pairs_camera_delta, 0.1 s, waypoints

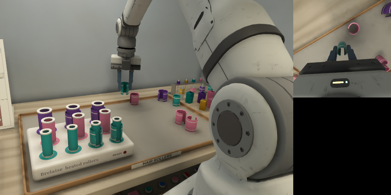R -87 -46 885, -7 93 36, 99 2 13, 31. Camera 376, 7 -93 -35

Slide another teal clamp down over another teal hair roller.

position x=-17 y=-11 z=-89 rotation rx=+0.0 ry=-4.0 rz=-1.4 grip=-8
